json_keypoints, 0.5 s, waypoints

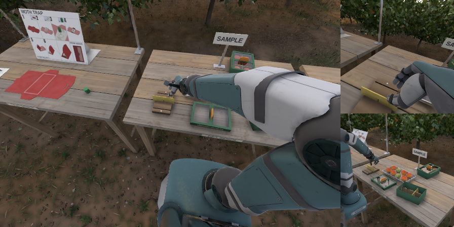R 451 260 100, 2 46 -89, 100 -4 0, 27, tips 15 26 124, 21 68 125, 4 68 125. Base. Camera 8 186 594, 53 9 -84, 17 -98 0
{"arm": {"points": [448.7, 204.7, 206.1, 427.5, 261.3, 99.8, 474.6, 259.6, 100.0], "thumb": [14.9, 25.8, 124.1], "index": [21.3, 68.2, 124.9], "middle": [3.6, 67.7, 125.2]}, "base": [0.0, 0.0, 0.000]}

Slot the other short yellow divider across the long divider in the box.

{"arm": {"points": [442.5, 224.4, 205.5, 418.1, 280.2, 99.4, 466.1, 280.4, 99.2], "thumb": [14.8, 25.9, 124.1], "index": [21.4, 68.1, 124.9], "middle": [3.7, 67.0, 124.6]}}
